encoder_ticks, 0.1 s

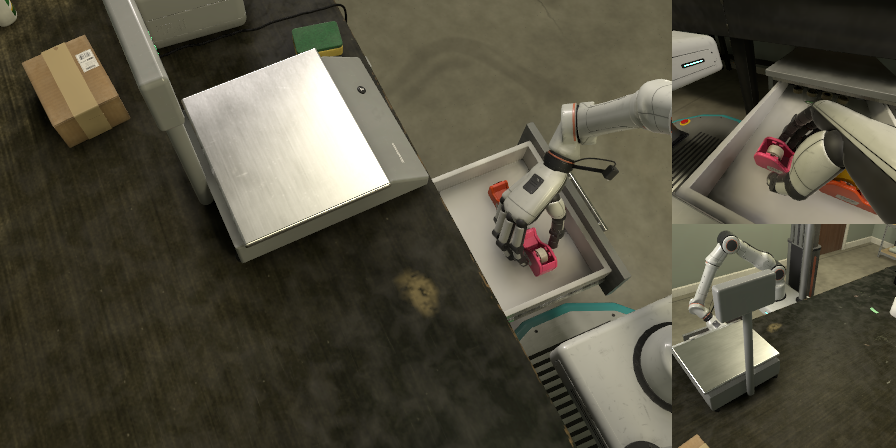R joints 8 46 106 10 80 -138, 406 51 527, -51 -3 -86, -6 100 0, 61, tips 21 25 177, 30 107 178, 6 107 178, -18 108 172, -39 110 155. Torso joints 283. Camera 69 652 1912, 38 -14 -92, -39 -92 -2
2143,2576,3258,2167,2962,473,61,21,25,177,30,107,178,6,107,178,-18,108,172,-39,110,155,283

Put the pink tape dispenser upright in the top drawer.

2143,2566,3263,2164,2967,474,61,21,25,176,30,108,178,6,107,178,-18,108,172,-39,110,155,283
